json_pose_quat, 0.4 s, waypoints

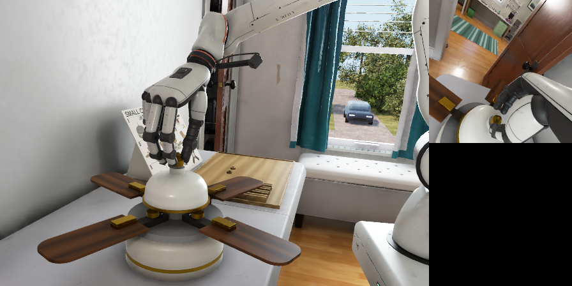R 581 -18 227, 4 5 -100, 52 85 6, 31, tips 20 39 177, 34 91 178, 9 92 178, -14 58 91, -30 55 83. Base. Camera 436 722 432, 9 -97 -23, -99 -10 5
{"arm": {"position": [0.581, -0.018, 0.227], "rotation": [0.012, 0.269, 0.963, 0.027], "gripper": 0.031, "thumb": [0.020, 0.039, 0.177], "index": [0.034, 0.091, 0.178], "middle": [0.009, 0.092, 0.178], "ring": [-0.014, 0.058, 0.091], "little": [-0.030, 0.055, 0.083]}, "base": [0.000, 0.000, 0.000]}

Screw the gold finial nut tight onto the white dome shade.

{"arm": {"position": [0.592, 0.018, 0.229], "rotation": [0.005, 0.263, 0.964, 0.028], "gripper": 0.027, "thumb": [0.021, 0.043, 0.176], "ring": [-0.014, 0.057, 0.094], "little": [-0.030, 0.056, 0.085]}}
